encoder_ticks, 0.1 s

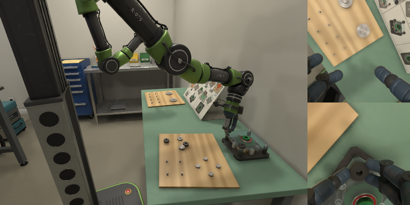R joints 1 35 42 -16 -106 -28, 616 -254 78, 11 4 -99, 88 45 12, 19, tips 0 -19 145, 12 17 146, -12 16 147. L joints 17 5 124 37 -97 127, 512 280 307, 18 3 -98, 66 -75 10, 57, tips 0 31 145, 12 -57 147, -12 -29 147. Torso joints 825. Base. Camera 74 -748 515, 30 86 -41, 94 -34 -3
2060,2448,2526,1865,839,1724,19,0,-19,145,12,17,146,-12,16,147,2243,2101,3459,2474,946,3491,57,0,31,145,12,-57,147,-12,-29,147,825,0,0,2048

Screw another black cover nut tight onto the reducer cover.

2092,2478,2472,2092,813,2124,4,0,-8,142,12,10,144,-12,8,144,2243,2101,3458,2474,946,3491,57,0,31,145,12,-57,147,-12,-30,147,825,0,0,2048
